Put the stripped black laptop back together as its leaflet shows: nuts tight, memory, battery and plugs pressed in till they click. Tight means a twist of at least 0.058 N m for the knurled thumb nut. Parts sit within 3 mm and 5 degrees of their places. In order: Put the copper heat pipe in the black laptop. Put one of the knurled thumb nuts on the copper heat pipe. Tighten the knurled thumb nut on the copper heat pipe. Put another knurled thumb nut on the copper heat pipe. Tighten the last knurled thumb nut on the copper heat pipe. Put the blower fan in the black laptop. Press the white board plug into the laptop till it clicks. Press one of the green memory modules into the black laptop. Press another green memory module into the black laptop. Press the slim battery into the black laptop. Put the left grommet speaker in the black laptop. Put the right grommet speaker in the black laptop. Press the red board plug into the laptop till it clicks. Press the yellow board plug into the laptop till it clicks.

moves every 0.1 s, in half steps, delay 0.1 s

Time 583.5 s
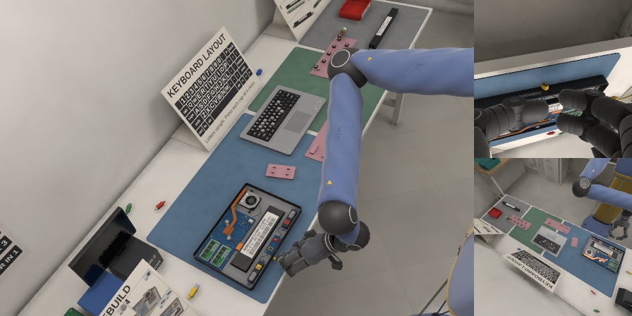C550 R498797391435573519445472421009t500484658i515515660m485515660e550697478

R499496521506512499500e411376408
R498498510505510497500e438416421
R500500500504508498500e456448430
R499498498504510500500e460460433
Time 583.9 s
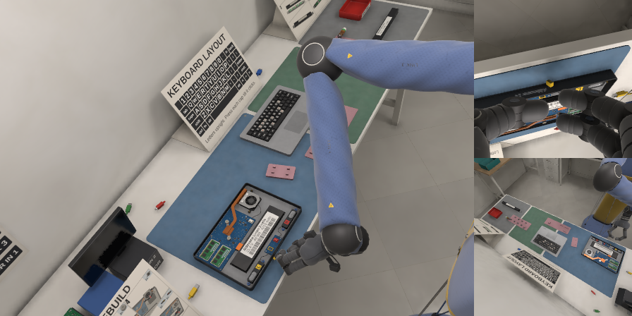C550 R498797394435572526440473425009t500484658i515515660m485515660e530672458

R496496497504510500500e466464432
R497498495503508501500e472466436
R500500496503508501500e475470436
R498496496503508501500e478468442
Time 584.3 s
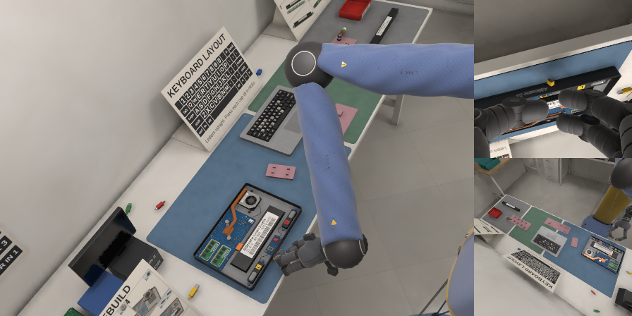C550 R497797394436570532435474428009t500484658i515515660m485515660e521662439

R498498496503508501500e482476446
R499498498503508501500e487482455
R499498498503508501500e488488463
R499498498501506502500e489490465
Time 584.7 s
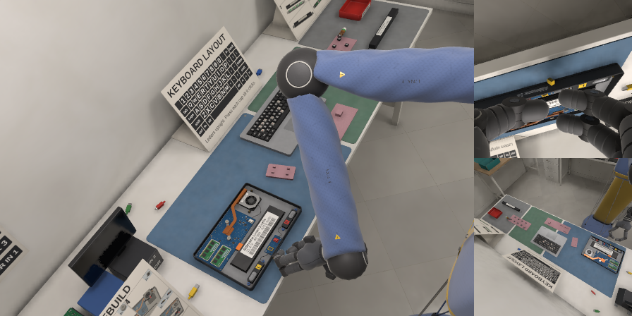C550 R497797394437569536432474432009t500484658i515515660m485515660e517658428

R500498496501506502500e493490468
Re495494480
R499496498503502501500
hold
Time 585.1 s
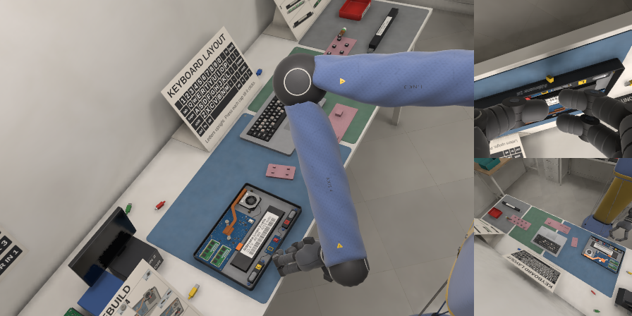C550 R496797394438568539430474434009t500484658i515515660m485515660e516657422

R502498499
hold
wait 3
R504498498
R504498500
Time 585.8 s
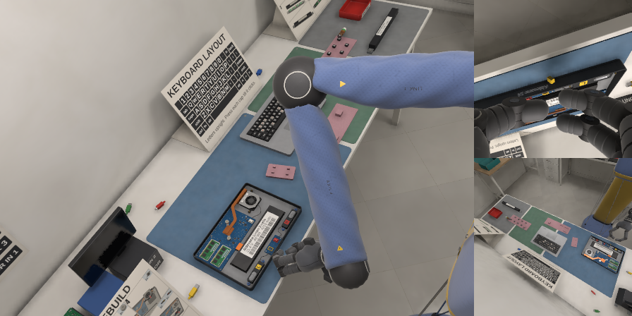C550 R496797394438568539430474434009t500484658i515515660m485515660e516657422

hold
hold
hold
R501498497 B499500499
R499498494 B498501497
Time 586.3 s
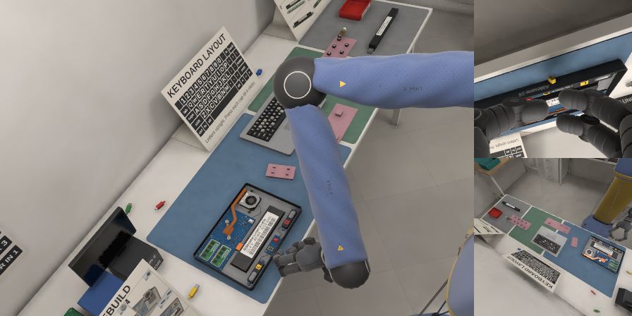C550 R497797394438568539430474434009t500484658i515515660m485515660e516657422

R496496493500498500500 B498502494
R493496490500496500500 B497503491
R490498489500496500500 B496504490
R489498488500494500500e504494507 B496504488
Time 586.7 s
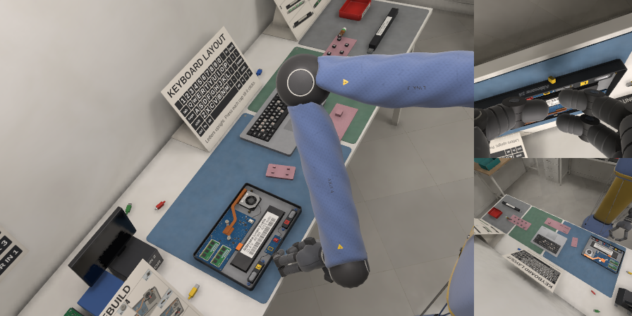C550 R497797394438568540429474434009t500484658i515515660m485515660e518657423

R488498486500494500500 B495505485
R486498483500494500500 B494506483
R485498481500492500500 B493506481
R482498481498490501500 B492507480
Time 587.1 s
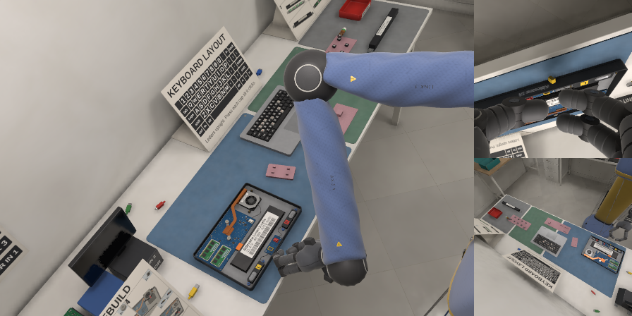C550 R497797394438568540429474434009t500484658i515515660m485515660e524656425

R481496481498490501500 B492508479
R482496478500492500500 B492508478
R480498477500490500500e500490504 B492508477
R479498476500490500500e502490503 B492508477
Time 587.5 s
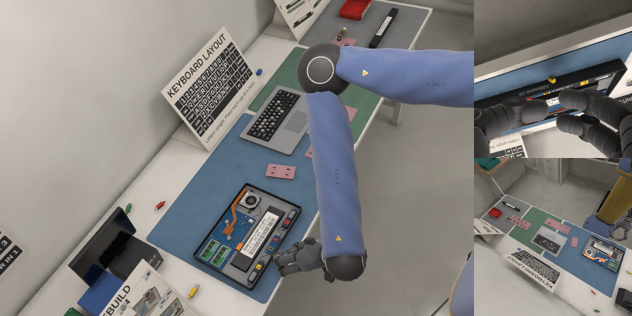C550 R497797394438568540429474434009t500484658i515515660m485515660e529655428

R478496479500490500500e504490509 B492508478
R480498480500490500500e505490506 B492508478
R483498480498492501500e504490505 B492507478
R482496481498492501500 B492507479
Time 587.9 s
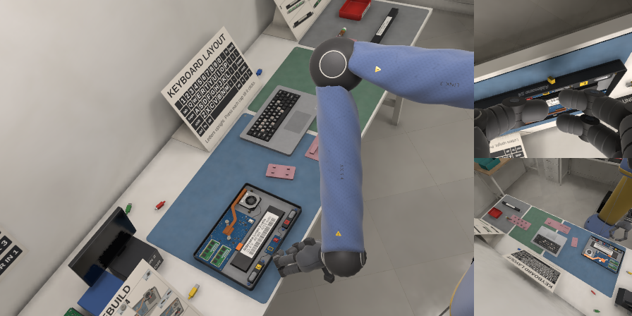C550 R497797394438568540429474434009t500484658i515515660m485515660e536653429

R485498481500492500500 B493507480
R485498482500492500500 B493506482
R484498485499492498500 B494506484
R488498486500494500500 B495505485
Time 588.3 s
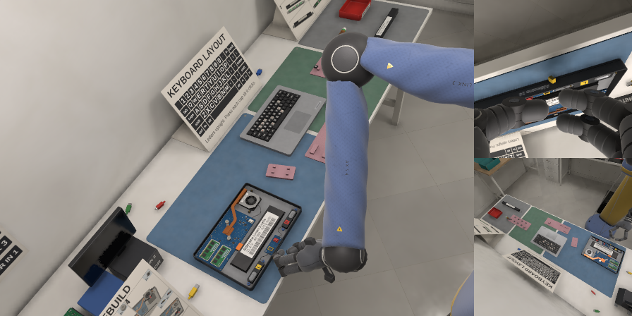C550 R497797394438568540429474434009t500484658i515515660m485515660e543652430

R489498488500494500500 B495504487
R493498490 B496503490
R495496491499498501500 B497503493
R497498494499498501500 B498502495
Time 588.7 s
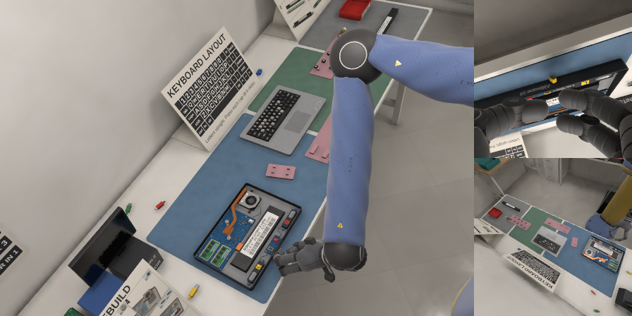C550 R497797394438568540429474435009t500484658i515515660m485515660e547651431

R500498497500498500500e501490499
hold
hold
hold
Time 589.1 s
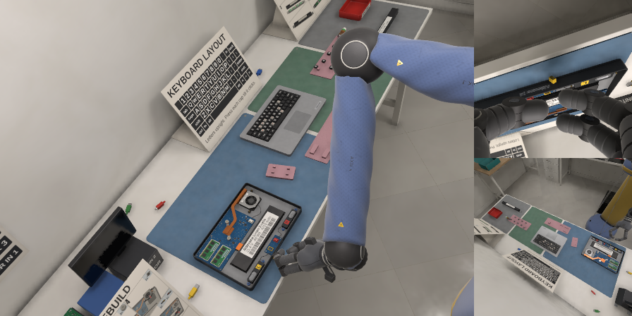C550 R497797394438568539429474434009t500484658i515515660m485515660e548650430

hold
hold
R501500499e501498501
Re500496500
Re499494499
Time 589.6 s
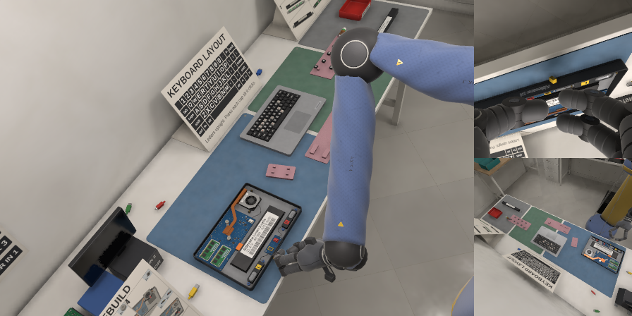C550 R497797394438568539429474434009t500484658i515515660m485515660e547649430

R501498496e500494500
Re501494501
hold
hold
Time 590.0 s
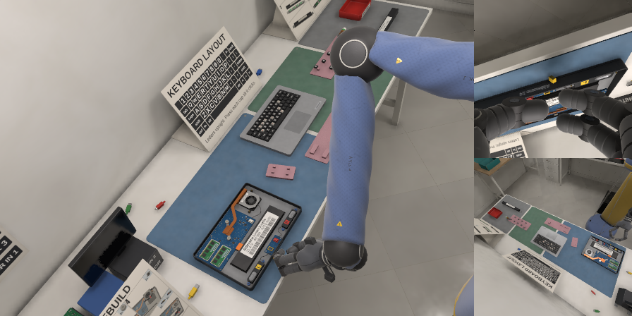C550 R497797394438568539429474434009t500484658i515515660m485515660e547649430

hold
hold
hold
Re504502507
Re521524533
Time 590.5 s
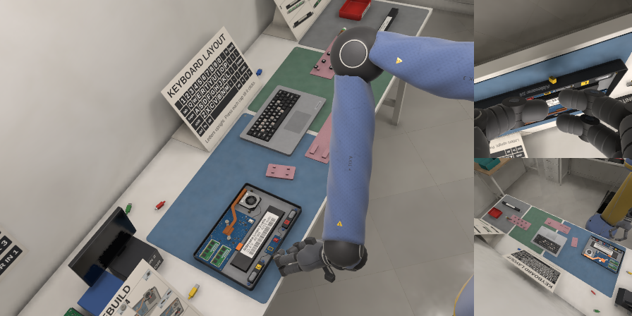C550 R497797394438568539429474434009t500484658i515515660m485515660e547649430

Re533542557
Re540550559
Re543554556
R501496499e543554550
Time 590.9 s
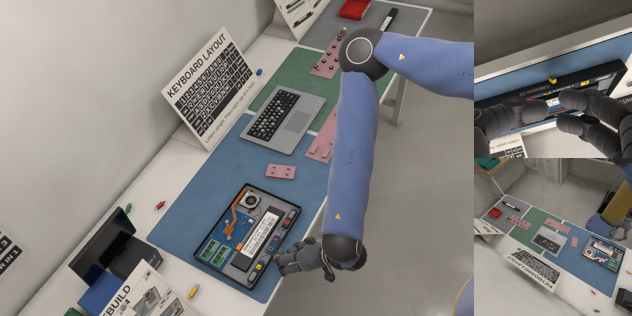C550 R497797394438568539429474434009t500484658i515515660m485515660e553657439

Re544554549
Re546556545
R501498499e546554542
Re546554539
